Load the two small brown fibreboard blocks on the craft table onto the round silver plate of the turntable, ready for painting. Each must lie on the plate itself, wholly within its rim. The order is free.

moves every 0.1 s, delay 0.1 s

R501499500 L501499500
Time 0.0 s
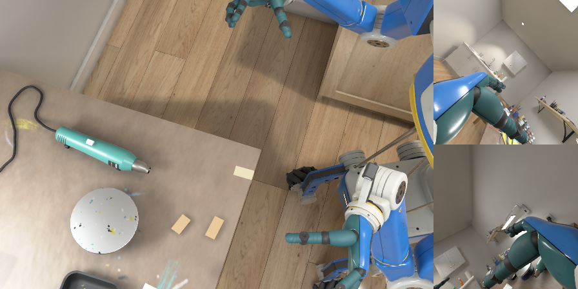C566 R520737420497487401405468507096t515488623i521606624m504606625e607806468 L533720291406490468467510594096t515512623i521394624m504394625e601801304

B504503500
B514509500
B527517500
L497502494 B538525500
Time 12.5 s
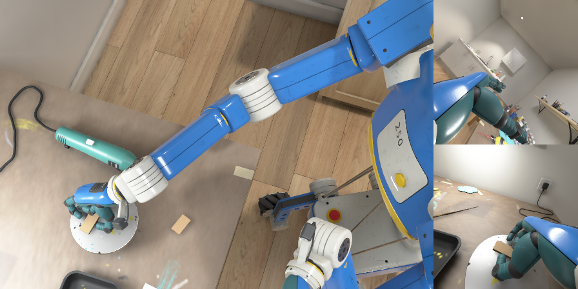C566 R427794331480589460410500545022t517521606i517573607m506543571e519769397 L506720266406490469468510594096t515512623i521394624m504394625e574801280

R524484504500502500500m500501502
R539490505500504500500e509518515
R551498507500505499500t499500500m500500501
R557505508500506499500
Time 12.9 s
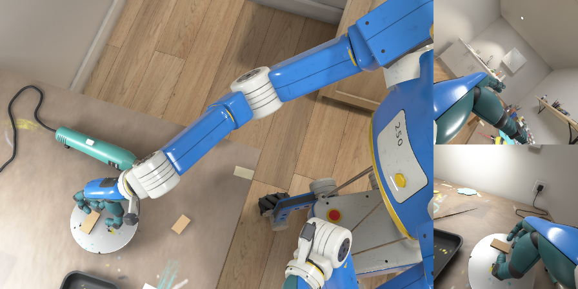C566 R438789333478589460412500548022t517521606i517573607m506544574e522775403 L506720266406490469468510594096t515512623i521394624m504394625e574801280

R558510508501506499500
R558513507501506499500
R557514507501506499500e522526511
R557514507500506499500e523524511
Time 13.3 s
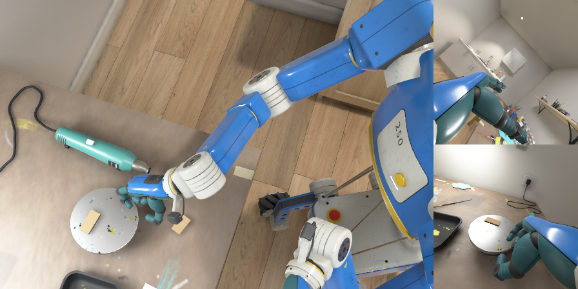C566 R460794336475589463416500555022t516521606i517573607m506544574e532787407 L506720266406490469468510594096t515512623i521394624m504394625e574801280

R552513507501505499500e521521509
R544510506501504499500e519517506
R531507504
R516503502500501500500
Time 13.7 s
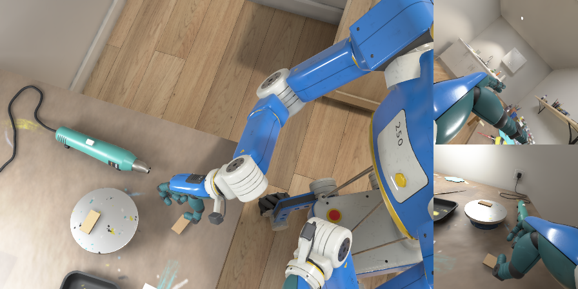C566 R477798339474590465420500559022t516521606i517573607m506544574e538793410 L506720267406490469468510594096t515512623i521394624m504394625e574801280

hold
hold
hold
R494506492
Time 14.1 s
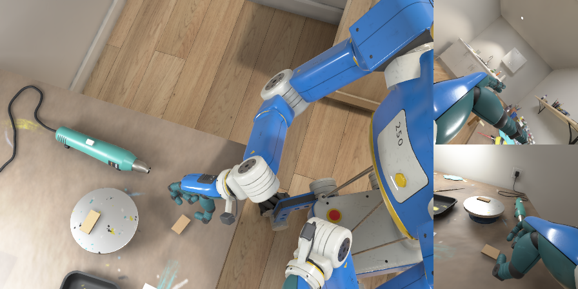C566 R481799339473590465420500560022t516521606i517573607m506544574e540795411 L506720266406490469468510594096t515512623i521394624m504394625e574801280

R489513485
R488519483
R491520488t501505500i501495500
R496517494
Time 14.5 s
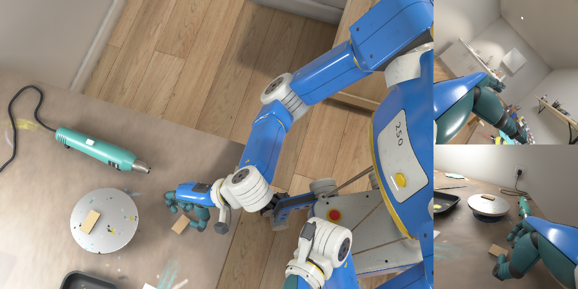C566 R477805334474590465420500560021t516521606i517572607m506544574e540795407 L506720266406490469468510594096t515512623i521394624m504394625e574801280

R499512499
R501505501i500495500
Rt500501500
Rt500502500i500495500
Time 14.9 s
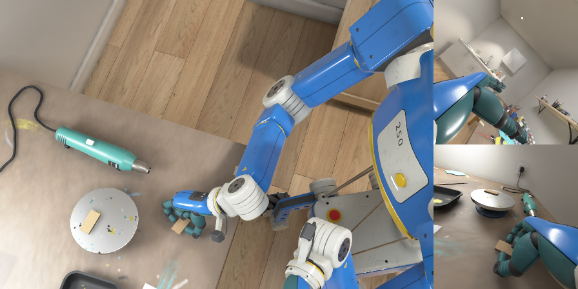C566 R476809333473590465420500560014t517526606i517567607m506544574e541795407 L506720266406490469468510594096t515512623i521394624m504394625e574801280

Rt500503500i501495500
Rt500504500i501495500
Rt499500500i500499500
Rt499503499i500497498m500500498
Rt500506497i501495496m500500497
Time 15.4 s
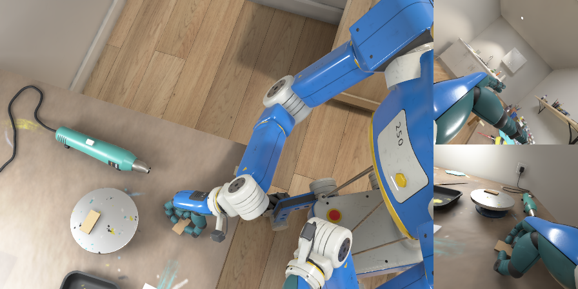C566 R476809333473590465420500560011t518528607i518563608m506543574e541795407 L506720266406490469468510594096t515512623i521394624m504394625e574801280

R500496500i501495497m500500497
R500491501i501494497m500500497
R498483500t500502498i501495498m500500497
R496477501t499500499i500497499m500500497e488490497
